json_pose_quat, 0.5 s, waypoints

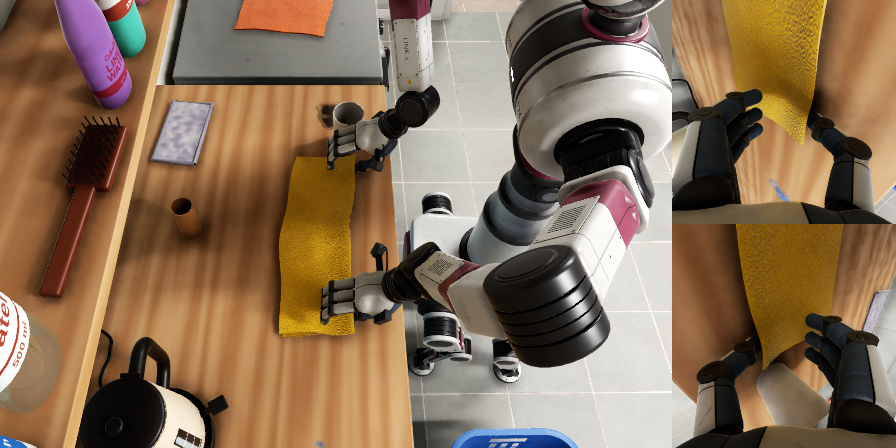R 461 -12 40, 59 3 -81, 81 4 59, 48, tips 0 -34 145, 23 33 147, 0 33 147, -23 33 147. L 443 346 40, 59 3 -81, -81 -4 -59, 49, tips 0 34 145, 23 -33 147, 0 -33 147, -23 -33 147. Camera 439 717 992, 3 -51 -86, -100 -8 1
{"right": {"position": [0.461, -0.012, 0.040], "rotation": [0.212, 0.655, 0.690, 0.223], "gripper": 0.048, "thumb": [0.000, -0.034, 0.145], "index": [0.023, 0.033, 0.147], "middle": [0.000, 0.033, 0.147], "ring": [-0.023, 0.033, 0.147]}, "left": {"position": [0.443, 0.346, 0.040], "rotation": [0.224, -0.690, 0.655, -0.212], "gripper": 0.049, "thumb": [0.000, 0.034, 0.145], "index": [0.023, -0.033, 0.147], "middle": [0.000, -0.033, 0.147], "ring": [-0.023, -0.033, 0.147]}}

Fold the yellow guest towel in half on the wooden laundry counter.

{"right": {"position": [0.433, 0.031, 0.054], "rotation": [0.105, 0.680, 0.717, 0.106], "gripper": 0.070, "thumb": [0.000, -0.044, 0.145], "index": [0.023, 0.043, 0.147], "middle": [0.000, 0.043, 0.147], "ring": [-0.023, 0.043, 0.147]}, "left": {"position": [0.418, 0.300, 0.054], "rotation": [0.108, -0.717, 0.682, -0.100], "gripper": 0.070, "thumb": [0.000, 0.045, 0.145], "index": [0.023, -0.043, 0.147], "middle": [0.000, -0.043, 0.147], "ring": [-0.023, -0.043, 0.147]}}
